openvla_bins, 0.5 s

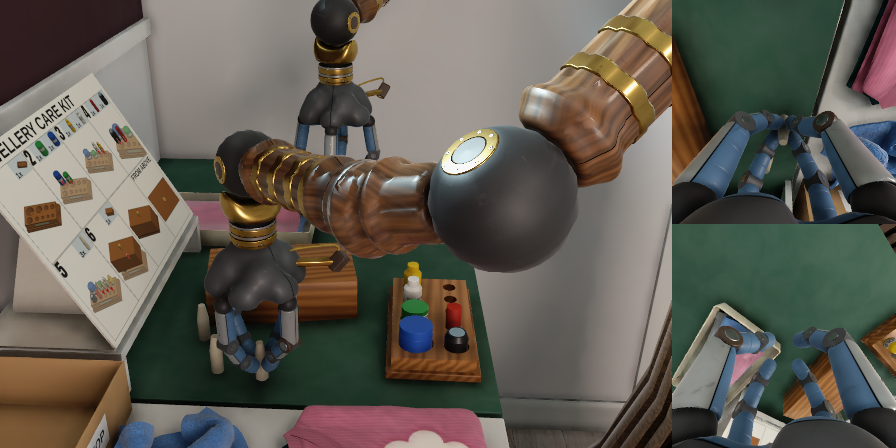R 1 -86 1354, 1 90 44, -14 44 -89, 43, tips 0 -31 179, 30 0 179, 0 31 179, -31 0 179. L -104 180 1016, 0 90 44, 76 29 -59, 12, tips 0 15 178, 16 0 178, 0 -17 179, -15 0 179. Base. Camera 652, -1 -90 -44

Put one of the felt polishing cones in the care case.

128 128 128 128 128 128 56 128 128 128 128 128 128 128 128 128 128 128 128 135 90 114 128 129 129 0 128 128 128 128 128 128 128 128 128 128 128 128 128 128 128
